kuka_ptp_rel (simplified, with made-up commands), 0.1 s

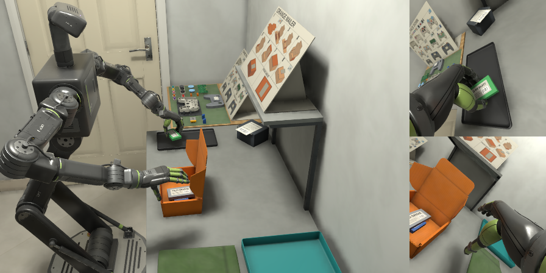R joints 62 101 -98 125 -65 -13 141, 405 -352 965, 49 18 -85, 80 29 52, 96, tips 15 -10 124, 21 104 125, 4 104 125, -13 105 122, -28 103 103. L joints 28 56 -60 123 14 -82 86, 401 258 825, -1 0 -100, -92 -39 1, 45, tips 16 -14 124, 21 -74 125, 3 -74 125, -13 -73 122, -27 -90 109. Torso joints 459. Base. Camera 466 -1481 1850, 4 85 -52, 100 -6 -1

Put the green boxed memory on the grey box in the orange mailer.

L: GRIP(30.0)
L: SET_thumb({thumb_x -2.2, thumb_y -1.0, thumb_z -0.3})
